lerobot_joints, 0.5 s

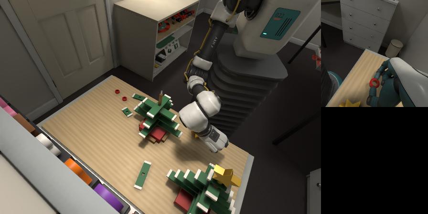R joints 17 12 102 58 -108 -36, 409 -157 71, -32 17 -93, 44 90 1, 9, tips 17 29 107, 18 63 108, 7 44 65, -10 41 58, -21 40 53. Torso joints 363. Base. Camera 752 -394 637, -64 0 -77, -13 99 11
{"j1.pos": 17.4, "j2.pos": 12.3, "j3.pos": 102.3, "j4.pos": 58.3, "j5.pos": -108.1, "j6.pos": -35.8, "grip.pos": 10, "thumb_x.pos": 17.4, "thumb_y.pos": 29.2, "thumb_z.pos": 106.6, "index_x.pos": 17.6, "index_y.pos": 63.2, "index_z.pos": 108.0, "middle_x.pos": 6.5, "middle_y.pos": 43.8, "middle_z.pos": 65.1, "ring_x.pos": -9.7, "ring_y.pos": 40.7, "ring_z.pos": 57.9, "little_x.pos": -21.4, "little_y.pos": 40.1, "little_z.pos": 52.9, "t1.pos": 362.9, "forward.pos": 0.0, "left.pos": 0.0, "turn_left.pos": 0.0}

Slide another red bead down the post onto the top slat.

{"j1.pos": 24.3, "j2.pos": 32.2, "j3.pos": 100.9, "j4.pos": 79.9, "j5.pos": -108.9, "j6.pos": -30.6, "grip.pos": 0, "thumb_x.pos": 17.6, "thumb_y.pos": 36.3, "thumb_z.pos": 103.1, "index_x.pos": 18.9, "index_y.pos": 53.6, "index_z.pos": 103.7, "middle_x.pos": 6.6, "middle_y.pos": 44.9, "middle_z.pos": 62.5, "ring_x.pos": -9.7, "ring_y.pos": 41.9, "ring_z.pos": 56.2, "little_x.pos": -21.5, "little_y.pos": 41.3, "little_z.pos": 51.3, "t1.pos": 362.9, "forward.pos": 0.0, "left.pos": 0.1, "turn_left.pos": 0.0}
